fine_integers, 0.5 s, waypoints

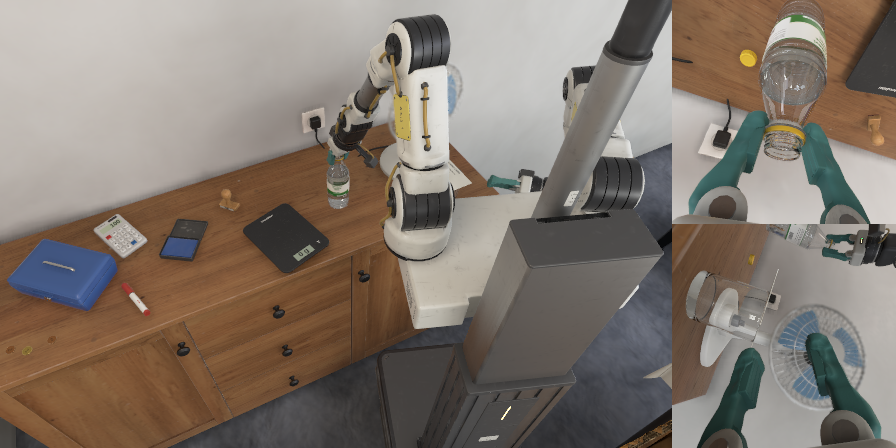R 359 -119 915, 37 93 0, -55 22 81, 34. L 412 304 1005, 37 20 -91, -48 88 0, 25. Camera -539 383 1839, 65 -5 -76, -10 -99 -2
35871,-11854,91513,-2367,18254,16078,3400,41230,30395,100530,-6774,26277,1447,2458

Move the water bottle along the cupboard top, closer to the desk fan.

35483,-12537,92449,-4418,16967,13723,4100,37440,26816,98726,-6795,26324,1435,0
